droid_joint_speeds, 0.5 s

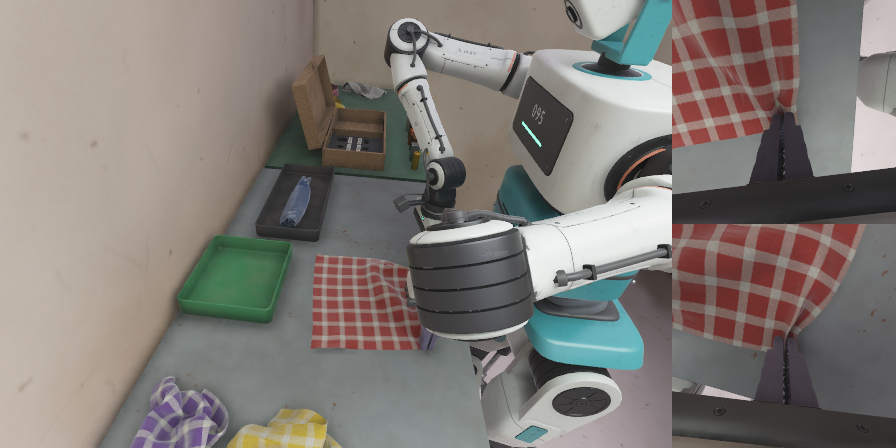R joints 102 10 -132 129 71 -52 110, 261 -71 14, 3 0 -100, 20 -98 1, 3. L joints 94 32 -129 136 -118 63 25, 259 138 14, 3 0 -100, -100 -9 -3, 3. Torso joints 388. Base. Camera 409 623 624, 7 -81 -58, -99 -11 4

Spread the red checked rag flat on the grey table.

[-0.02, 0.17, 0.03, 0.06, -0.03, -0.07, -0.14, 0.69, 0.00, 0.00, 0.01, 0.07, -0.03, 0.04, 0.07, 0.67, -0.001, 0.000, 0.000, 0.000]
